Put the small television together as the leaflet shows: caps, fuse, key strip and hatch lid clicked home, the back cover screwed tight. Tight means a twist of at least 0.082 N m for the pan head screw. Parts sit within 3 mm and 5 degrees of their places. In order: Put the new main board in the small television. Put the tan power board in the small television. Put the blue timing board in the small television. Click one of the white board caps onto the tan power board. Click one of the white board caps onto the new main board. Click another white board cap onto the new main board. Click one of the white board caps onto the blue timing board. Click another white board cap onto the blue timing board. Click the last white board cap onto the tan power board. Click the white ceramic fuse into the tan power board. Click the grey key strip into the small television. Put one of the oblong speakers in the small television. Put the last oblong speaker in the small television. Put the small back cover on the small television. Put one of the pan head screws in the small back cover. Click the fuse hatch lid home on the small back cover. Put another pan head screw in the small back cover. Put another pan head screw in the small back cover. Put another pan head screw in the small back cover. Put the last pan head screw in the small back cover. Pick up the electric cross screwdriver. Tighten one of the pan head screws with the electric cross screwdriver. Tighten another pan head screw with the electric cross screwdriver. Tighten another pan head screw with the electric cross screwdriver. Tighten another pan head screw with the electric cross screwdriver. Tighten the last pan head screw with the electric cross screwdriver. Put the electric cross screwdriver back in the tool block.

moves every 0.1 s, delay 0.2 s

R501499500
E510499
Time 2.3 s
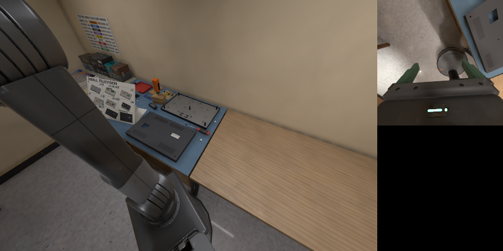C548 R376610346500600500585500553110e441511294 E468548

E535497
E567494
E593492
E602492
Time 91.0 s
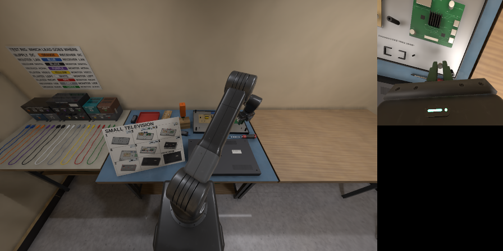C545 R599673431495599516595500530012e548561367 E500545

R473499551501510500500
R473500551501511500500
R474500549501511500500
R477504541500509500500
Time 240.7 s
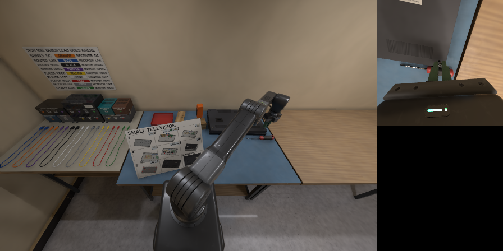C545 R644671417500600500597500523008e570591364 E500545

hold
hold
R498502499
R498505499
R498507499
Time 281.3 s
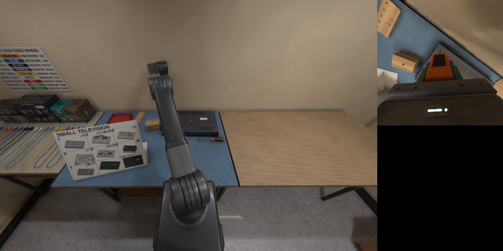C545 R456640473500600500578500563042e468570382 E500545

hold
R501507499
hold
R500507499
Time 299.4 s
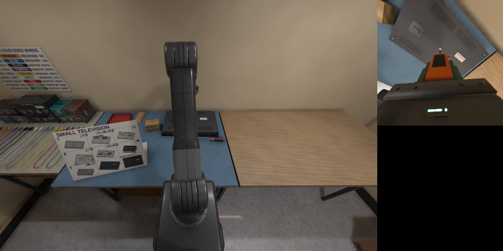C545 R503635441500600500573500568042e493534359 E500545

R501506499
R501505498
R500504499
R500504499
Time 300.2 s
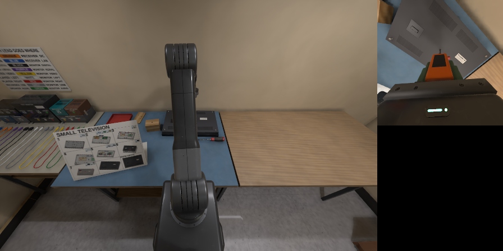C545 R503639441500600500573500568042e493536361 E500545

hold
hold
hold
R500508499
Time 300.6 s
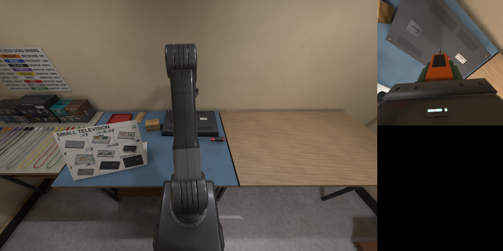C545 R503639442500600500573500568042e493536362 E500545

hold
hold
hold
R500508499
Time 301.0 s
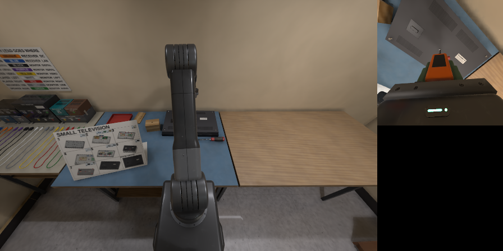C545 R503640442500600500573500568042e493536362 E500545

hold
hold
hold
R500507499
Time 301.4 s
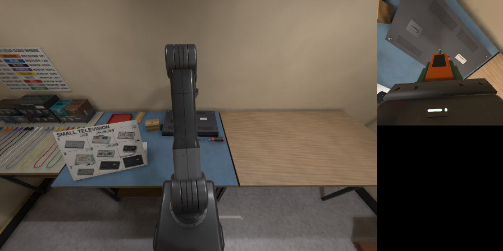C545 R503640442500600499573500568042e493536362 E500545

R500507499501500500500
hold
R500507499
hold
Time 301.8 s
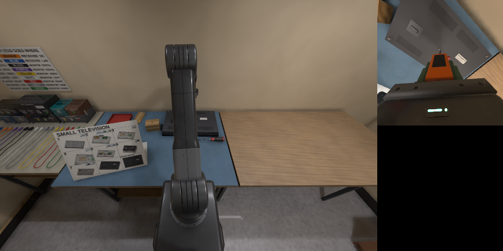C545 R503640442500600500573500569042e493536362 E500545

R500507499
hold
hold
R500506499
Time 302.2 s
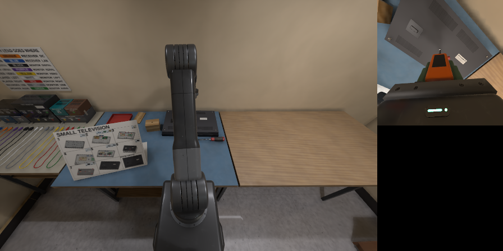C545 R503641442500600500573500569042e493536362 E500545

hold
hold
hold
hold
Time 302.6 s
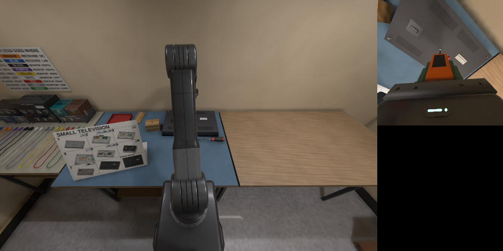C545 R503641442500600500572500569042e493536362 E500545

hold
hold
R500503499501500500500
R500500499501497500500
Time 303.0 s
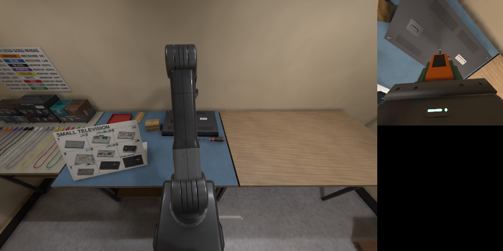C545 R503641442500600500571500570042e493536362 E500545

R500499499
R500497499
R500493499
R500488499
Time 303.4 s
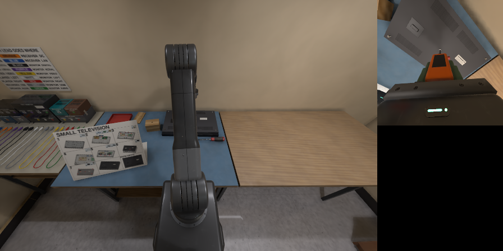C545 R503641441500600500570500572042e493536361 E500545

R500485499
R498486498
R492484495
R484483491
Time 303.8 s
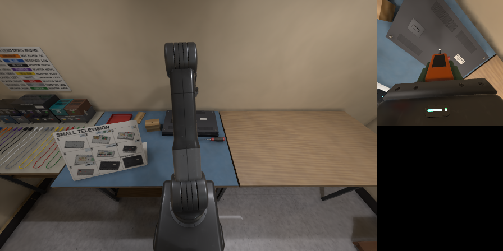C545 R503637441500600501570499572042e493534360 E500545

R469490483
R455499477499501500500
R448502474
R447503473
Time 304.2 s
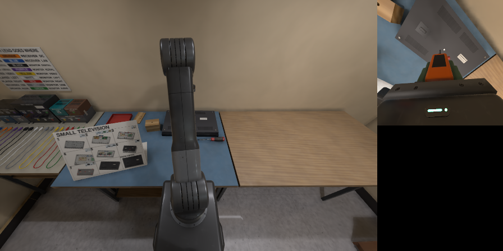C545 R495632437500600501570499572042e489530354 E500545

R448502473500501501500
R450502474
R457502477
R465502482500501500500
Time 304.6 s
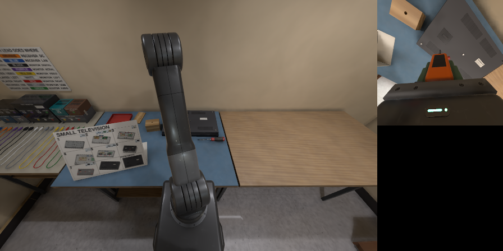C545 R472634426501600500571500571042e480527347 E500545

R476501488
R486499492
R495499495
hold
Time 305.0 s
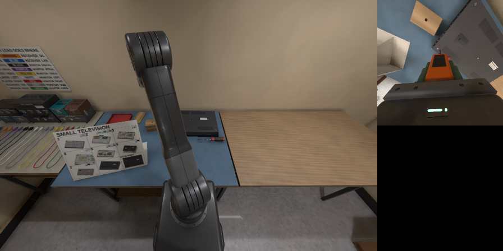C545 R455635418501600500571499570042e472526343 E500545

hold
hold
R500501500
R500504500
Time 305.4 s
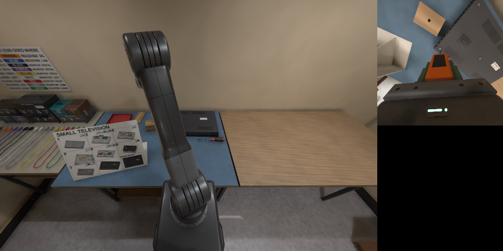C545 R454635418500600500571500570042e472526342 E500545

R500506500
R500505499
R500504499
R501504499
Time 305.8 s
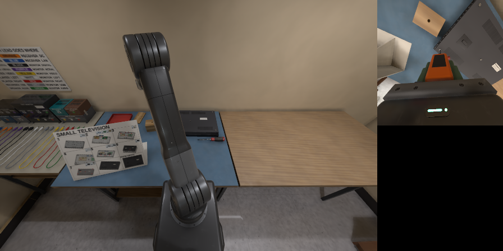C545 R454638418500600500571500570042e472526344 E500545

R501504499
R501506499
R501508499
R500509499500500501500
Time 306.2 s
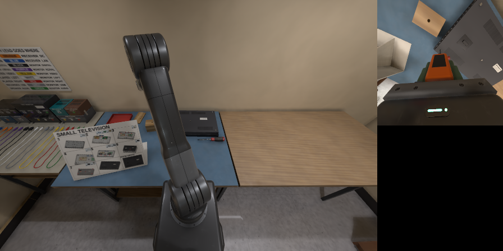C545 R453639419500600500571500570042e471527345 E500545

R500509499
hold
R499509501
R500509501
